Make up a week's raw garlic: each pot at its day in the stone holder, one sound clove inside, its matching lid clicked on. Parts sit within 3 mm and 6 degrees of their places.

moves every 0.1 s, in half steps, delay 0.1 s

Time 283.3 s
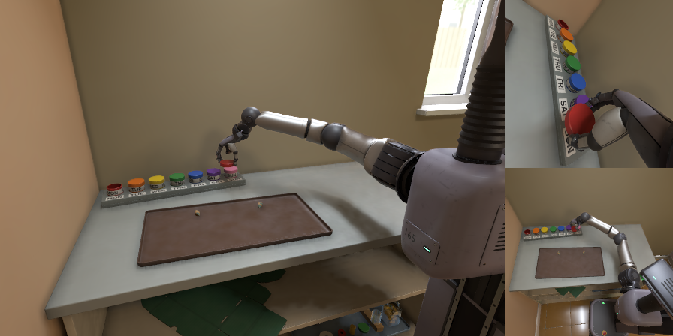C521 R478591501500600499414501551053t513507604i520572606m505572605r491536547e567558467

R453498541500536500500
R464496529501528502500
R478498518501518502500
R491498508503510500500
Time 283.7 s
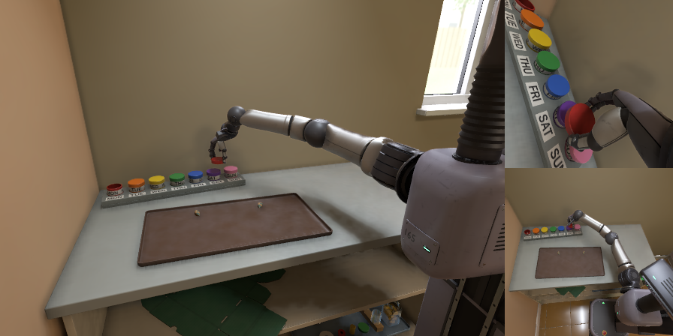C521 R469590509500600499429501570053t513507604i520572606m505572605r491536547e553554461

hold
hold
hold
hold
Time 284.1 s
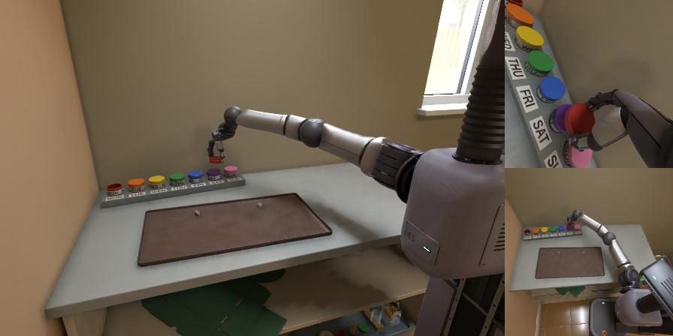C521 R467590511500600500433500574053t513507604i520572606m505572605r491536547e550553459

hold
hold
R503496497
R505496496
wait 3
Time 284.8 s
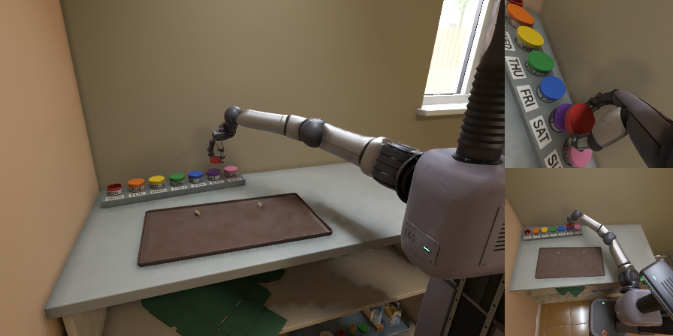C521 R467590511500600500433500574053t513507604i520572606m505572605r491536547e550553460

B501500500
B505501500
B514503500
Rt499511500 B525505500
B536507499
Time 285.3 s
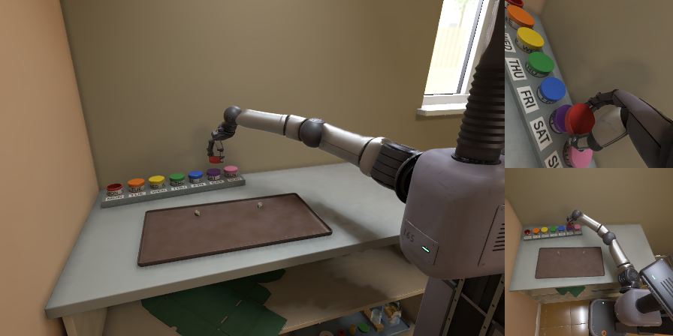C521 R467590510500600500433500574053t513507604i520572606m505572605r491536547e548553459

B545508499
B553510499
B560511500
B565512500
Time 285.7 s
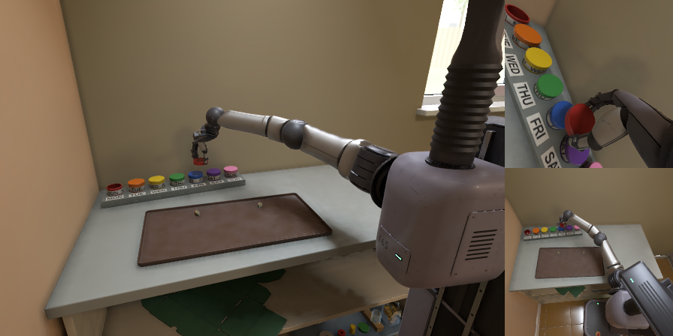C521 R449590504500600500433500574053t512507605i520572606m505572605r491536547e532553453

Rt501512499 B568513500
B570513499
B571513499
B569513499
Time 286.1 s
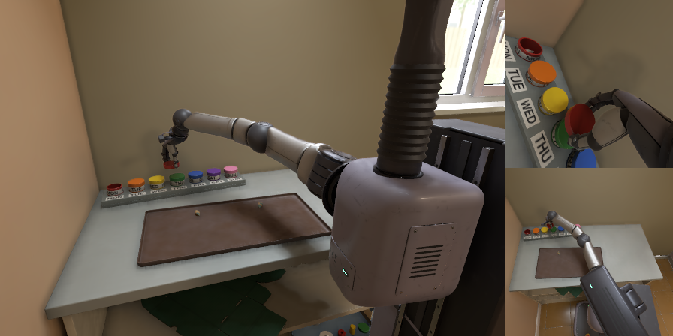C521 R423590495500600500433500575053t512507605i520572606m505572605r491536547e505553444

B566512500
B561511500
R504496499 B555510499
B547509499
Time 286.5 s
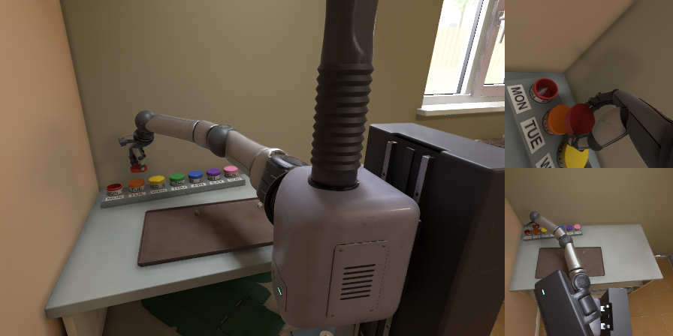C521 R396590486500600500433500575053t512507604i520572606m505572605r491536547e479553435

B538507500
B529506500
B518504500
B508502500
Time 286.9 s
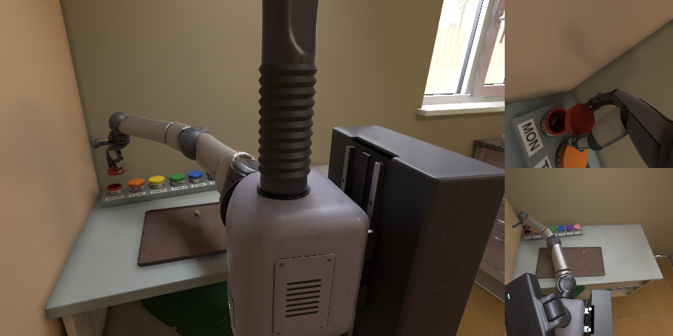C521 R380590481500600500434500575053t512507604i520572606m505572605r491536547e463553429

hold
hold
Rt502512500
hold
